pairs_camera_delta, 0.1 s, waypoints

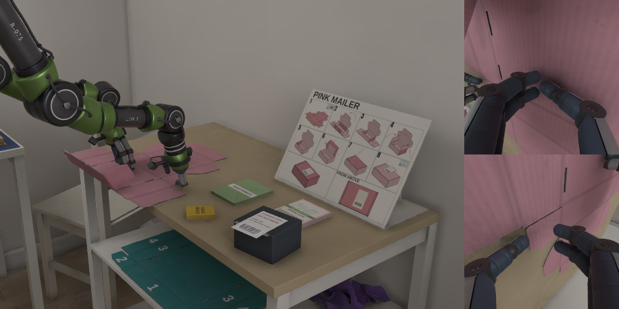R -171 62 1696, -14 46 88, -49 -80 35, 30, tips 0 -24 145, 12 23 147, -12 23 147. L -331 40 1796, 41 91 -7, -46 27 85, 0, tips 0 6 144, 12 -9 147, -12 -10 146. Base. Camera 1481, 0 -94 -35

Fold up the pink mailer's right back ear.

R: position x=-10 y=-8 z=+8 rotation rx=-0.1 ry=+0.0 rz=+0.0 thumb thumb_x=+0 thumb_y=+0 thumb_z=+0 index index_x=+0 index_y=+0 index_z=+0 middle middle_x=+0 middle_y=+0 middle_z=+0 | L: position x=-5 y=+13 z=+3 rotation rx=-0.1 ry=-0.1 rz=+0.5 grip=+36 thumb thumb_x=+0 thumb_y=+37 thumb_z=+8 index index_x=+0 index_y=+0 index_z=+0 middle middle_x=+0 middle_y=+0 middle_z=+0 | base forward=+0 left=+0 turn_left=+0.0
